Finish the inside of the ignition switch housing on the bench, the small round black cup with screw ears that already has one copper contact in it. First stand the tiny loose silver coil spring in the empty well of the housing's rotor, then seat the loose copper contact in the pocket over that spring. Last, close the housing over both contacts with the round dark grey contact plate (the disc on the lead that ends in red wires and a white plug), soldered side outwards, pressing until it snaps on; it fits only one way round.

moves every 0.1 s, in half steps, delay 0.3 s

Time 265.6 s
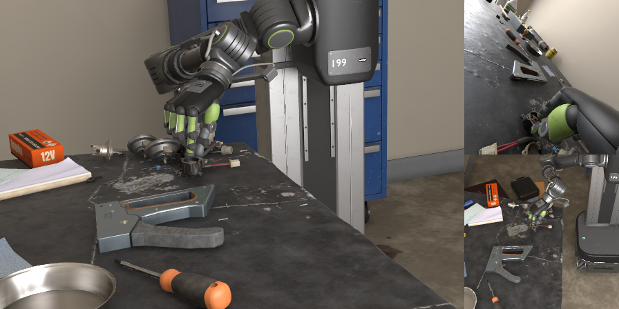C517 R479597571487598484442479421003t516537613i519564612m506550571r488546564l474544558e462579666

hold
R502502500
hold
hold
hold
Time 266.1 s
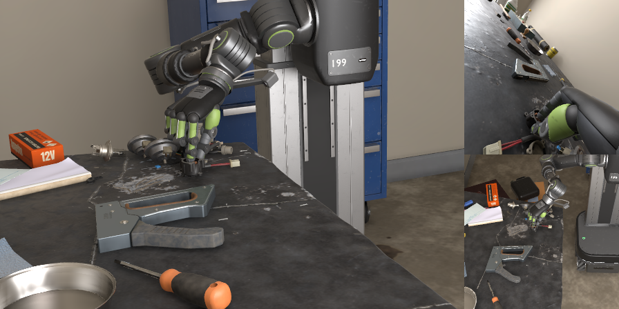C517 R479600571487598484442479421003t516537613i519564612m506550571r488546564l474544558e462579666

Rt500505500i501495499
hold
Rt500506500
Rt500504499i500499500r500500499l500500499
Rt501507497i500496499m500500498r500500498l500500498
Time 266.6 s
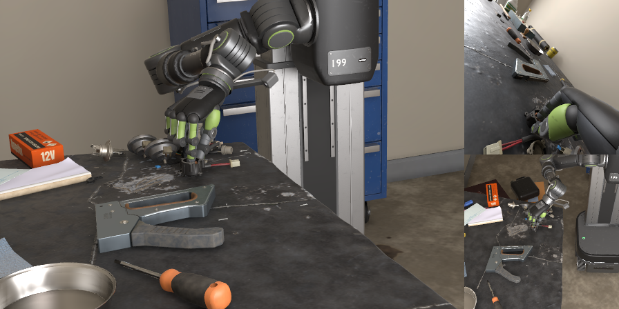C517 R479600571487598484442479421001t516538614i519562612m506550571r488546564l474544558e462579666

Rt501507497i500495499m500500497r500500497
Rt501509497i501492498l501500498
Rt501508498m500500497r500500498l501500498
Rt501508498r500500498
R500504500t501508498i501495499m500500497r500500498l500500498
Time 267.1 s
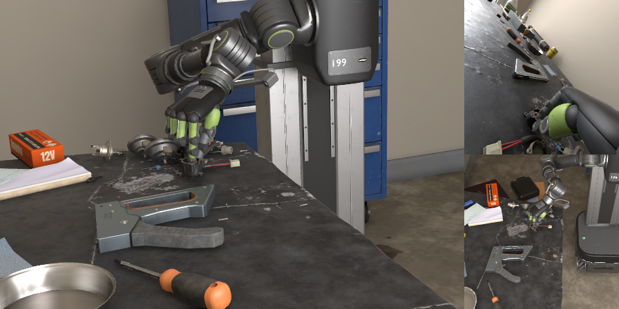C517 R479600571487598483442479421000t516541613i519561612m506550569r488546562l474544557e462579666

Rt501509498r500500498l500500498
Rm500500498r500500498
Rm500500498r500500498
R502506500
hold
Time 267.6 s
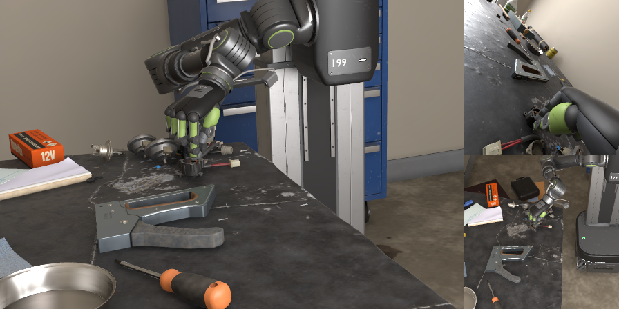C517 R479599571487598483442479422000t516543613i520557611m506550565r488546559l475544554e462580666

hold
hold
R500508498
hold
hold
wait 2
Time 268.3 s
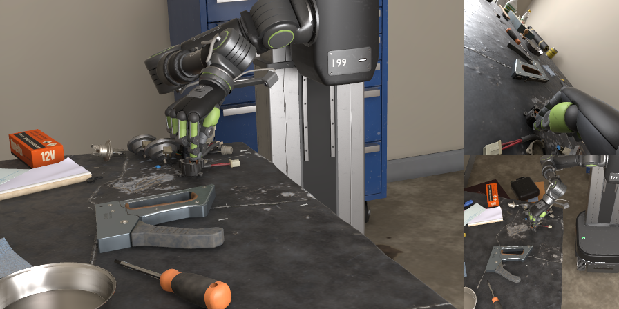C517 R479600571487598483442479422000t516544613i520557611m506550563r488546557l475544553e462580666

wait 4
R502506500
hold
R500504498
hold
R500502498
hold
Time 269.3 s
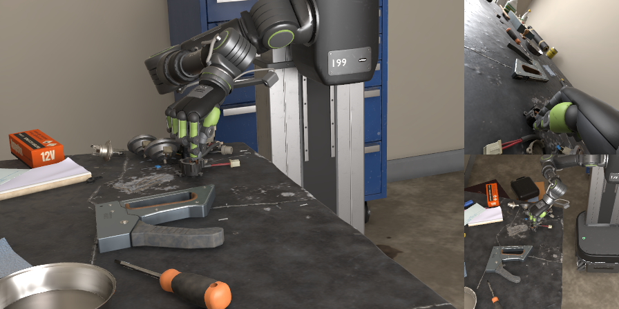C517 R479599571487598483442479422000t516544613i520558611m506550563r488546557l475544553e462580666

hold
R502502500t500499500i499500500l501500500
Ri499500500
Rt500499500i500499500
Rt500499500
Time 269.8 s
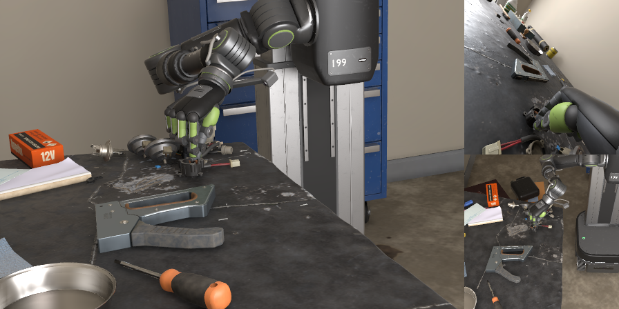C517 R479599571487598483442479422000t516544613i520558611m506550563r488546557l475544553e462579666

Rt499498500i500499500
Rt499496501
Rt498493501
Rt499493501
Rt499494501
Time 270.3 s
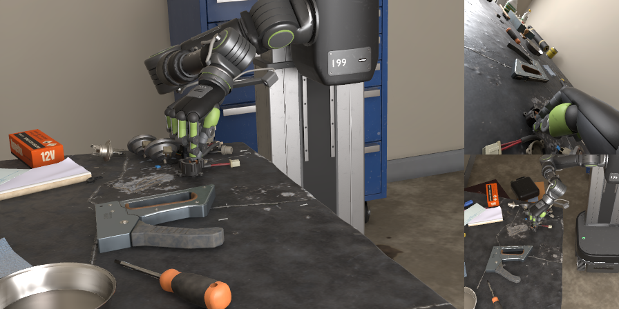C517 R479599571487598483442479422000t515541613i520558611m506550563r488546557l475544553e462579666

Rt499493501
Rt499493501
Rt499494501
Rt499494500
hold
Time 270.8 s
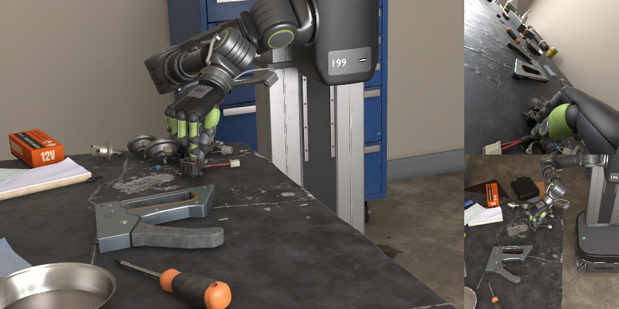C517 R479599571487598483442479422004t513533615i520557611m506550563r488546557l475544553e462579666

Rt499499500
R502502498t499498500
hold
hold
hold
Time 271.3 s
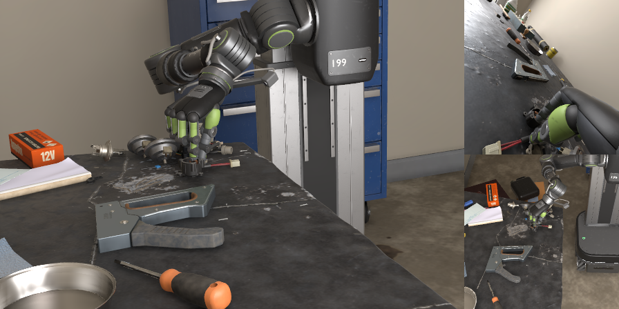C517 R479599571487598483442479422012t512525616i520557611m506550563r488546557l475544553e462579666

R504502497
hold
hold
R504500499t500501500
R504498499t501502500
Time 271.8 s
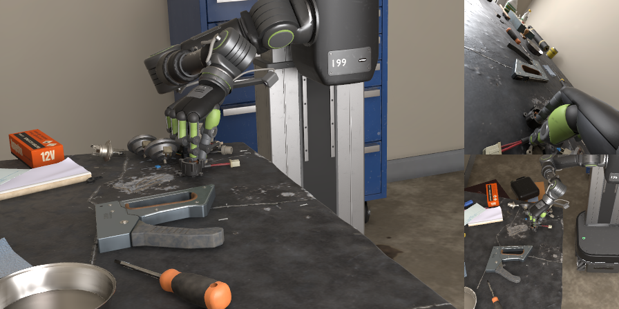C517 R479599570487598483442479422013t511524615i520557611m506550563r488546557l475544553e462579666

hold
hold
hold
R500496500
R500494500
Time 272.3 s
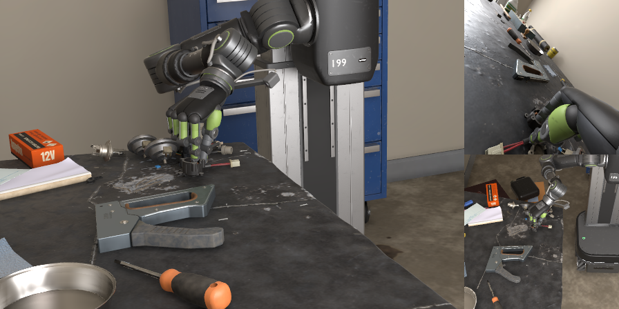C517 R480600570487598484442479421011t512526615i520557611m506550563r488546557l475544553e462579665

R500490500
R500488500
R496484499
R493482497
R491480497
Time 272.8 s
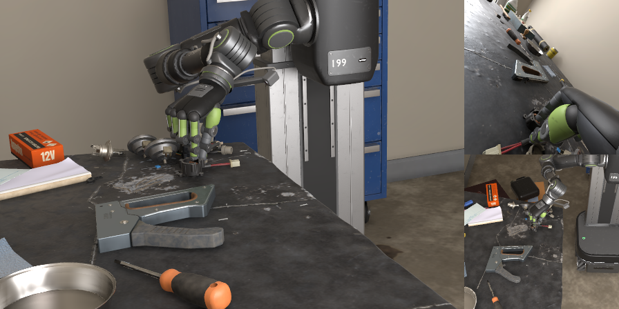C517 R480598570487598483442479421011t512526615i520557611m506550563r488546557l475544553e462579665

R494482499
R496488501
hold
hold
hold
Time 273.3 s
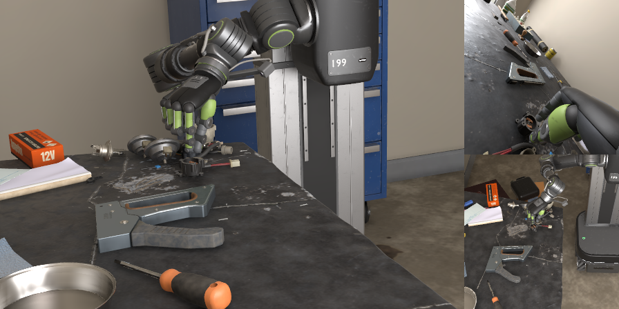C517 R478595570487598484442479421011t512526615i520557611m506550563r488546557l475544553e462578664

R502508502503500495500
R502516502507500493500
R503520504507500495500
R505518503
R505516503
R503512504
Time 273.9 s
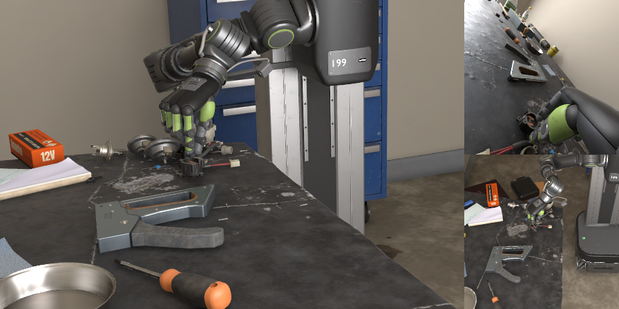C517 R478596570490599487441483421011t512526615i520557611m506550563r488546557l475544553e462578664

R502508502
hold
R502502500
hold
hold
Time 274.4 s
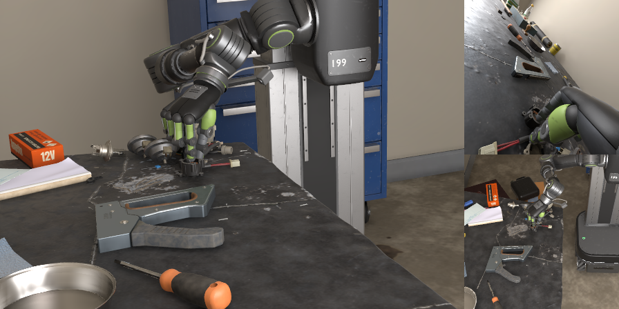C517 R478600570490599487441484421011t512526615i520557611m506550563r488546557l475544553e462579665

Rt500499500
hold
hold
hold
R502498500
R502496500
